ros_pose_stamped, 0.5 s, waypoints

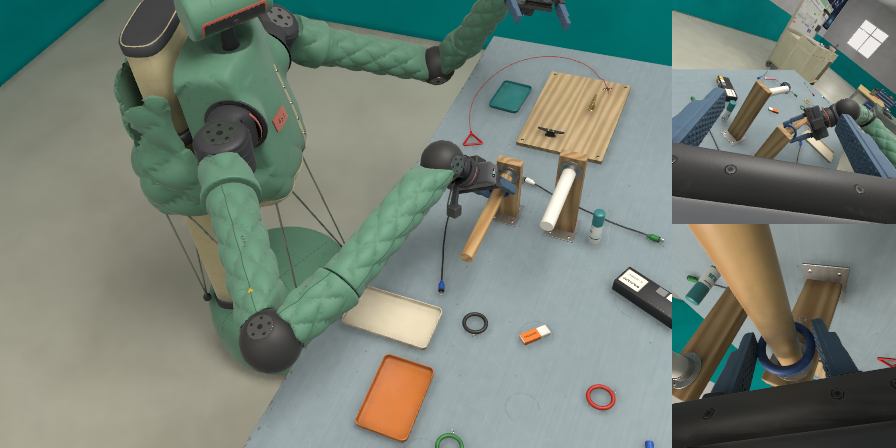R 709 -261 141, 56 35 -75, -83 27 -49, 54. L 789 64 365, 22 -97 -7, -91 -24 33, 110. Camera 682 -1399 1315, -20 64 -74, 98 16 -13
right_pose: {position: {x: 0.7086, y: -0.2613, z: 0.1412}, orientation: {x: -0.601, y: 0.716, z: -0.049, w: 0.352}}
right_gripper: {position: 0.0538}
left_pose: {position: {x: 0.7895, y: 0.0642, z: 0.3649}, orientation: {x: 0.642, y: -0.352, z: 0.453, w: 0.509}}
left_gripper: {position: 0.1100}

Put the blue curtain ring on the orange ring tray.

right_pose: {position: {x: 0.6462, y: -0.4525, z: 0.1406}, orientation: {x: -0.601, y: 0.716, z: -0.049, w: 0.352}}
right_gripper: {position: 0.0441}
left_pose: {position: {x: 0.7896, y: 0.0642, z: 0.3648}, orientation: {x: 0.642, y: -0.352, z: 0.453, w: 0.509}}
